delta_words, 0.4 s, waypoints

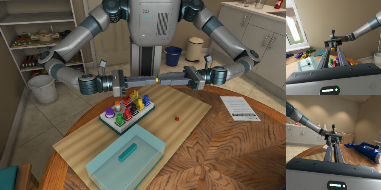R 52 386 600, 99 0 17, 17 0 -99, 9. L 90 385 607, -99 0 -17, -17 0 99, 33. Camera 1382, 2 61 79, 100 -3 0

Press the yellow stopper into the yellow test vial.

R right 0 tipaway 0 close 8 L left 11 down 1 near 2 tipaway 0 open 10
